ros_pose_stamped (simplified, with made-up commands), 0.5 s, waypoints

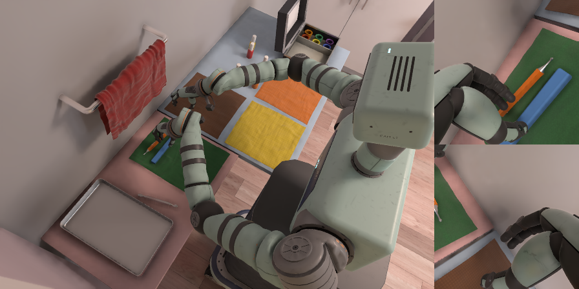R 588 -177 63, 13 4 -99, 95 28 14, 46, tips 12 10 105, 18 68 105, 4 69 105. L 558 -16 49, -6 15 -99, -99 8 7, 27, tips 12 -20 104, 18 -59 105, 3 -59 105. Base. Camera 219 419 969, 16 -49 -86, -87 -48 11
right_pose: {position: {x: 0.5884, y: -0.1766, z: 0.0626}, orientation: {x: 0.598, y: 0.798, z: 0.058, w: 0.040}}
right_gripper: {position: 0.0457}
right_thumb: {thumb_x: 0.0123, thumb_y: 0.0102, thumb_z: 0.1047}
right_index: {index_x: 0.0178, index_y: 0.0683, index_z: 0.1052}
right_middle: {middle_x: 0.0036, middle_y: 0.0687, middle_z: 0.1053}
left_pose: {position: {x: 0.5585, y: -0.0156, z: 0.0491}, orientation: {x: -0.673, y: 0.735, z: 0.073, w: 0.030}}
left_gripper: {position: 0.0269}
left_thumb: {thumb_x: 0.0124, thumb_y: -0.0195, thumb_z: 0.1043}
left_index: {index_x: 0.0177, index_y: -0.0592, index_z: 0.1050}
left_middle: {middle_x: 0.0030, middle_y: -0.0589, middle_z: 0.1050}
base: {forward: 0.0000, left: 0.0000, turn_left: 0.000}

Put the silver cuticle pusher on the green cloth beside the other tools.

right_pose: {position: {x: 0.5885, y: -0.1765, z: 0.0624}, orientation: {x: 0.598, y: 0.798, z: 0.058, w: 0.040}}
right_thumb: {thumb_x: 0.0126, thumb_y: 0.0105, thumb_z: 0.1047}
right_index: {index_x: 0.0179, index_y: 0.0684, index_z: 0.1052}
right_middle: {middle_x: 0.0036, middle_y: 0.0685, middle_z: 0.1053}
left_pose: {position: {x: 0.5584, y: -0.0151, z: 0.0625}, orientation: {x: -0.672, y: 0.736, z: 0.075, w: 0.028}}
left_gripper: {position: 0.0263}
left_thumb: {thumb_x: 0.0126, thumb_y: -0.0193, thumb_z: 0.1042}
left_index: {index_x: 0.0177, index_y: -0.0582, index_z: 0.1050}
left_middle: {middle_x: 0.0031, middle_y: -0.0589, middle_z: 0.1051}
